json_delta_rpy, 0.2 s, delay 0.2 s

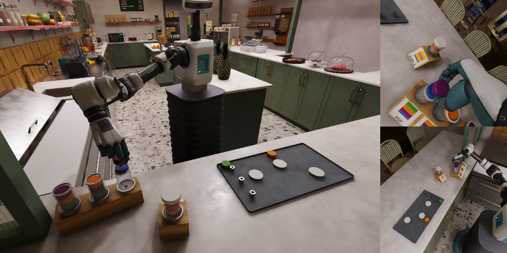R 452 -636 195, 0 0 -100, 99 15 0, 35, tips 15 20 124, 24 70 125, 6 69 125, -10 43 56, -22 42 51. Base. Camera 996 -711 580, -74 48 -48, 55 83 -2

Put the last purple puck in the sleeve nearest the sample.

{"arm": {"position": {"x": 0.7, "y": -0.1, "z": -10.9}, "grip": 0.19, "thumb": {"thumb_x": 1.1, "thumb_y": 7.6, "thumb_z": -4.6}, "index": {"index_x": 0.0, "index_y": -3.5, "index_z": -1.5}, "middle": {"middle_x": -0.2, "middle_y": -4.0, "middle_z": -2.0}}}
